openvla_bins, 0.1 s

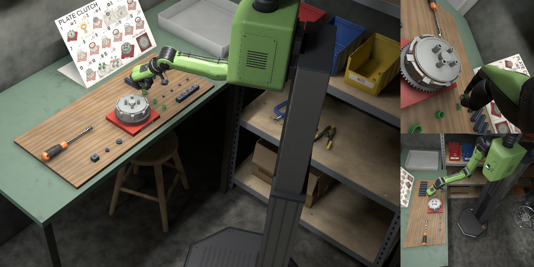R -224 -183 2181, 0 44 90, -100 -9 4, 4, tips 16 34 124, 16 61 126, 7 44 68, -10 41 59. Base. Camera 2317, 4 -73 -69

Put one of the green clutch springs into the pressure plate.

124 129 112 128 122 123 0 128 128 128 128 128 128 128 128 128 128 128 128 128 128 128
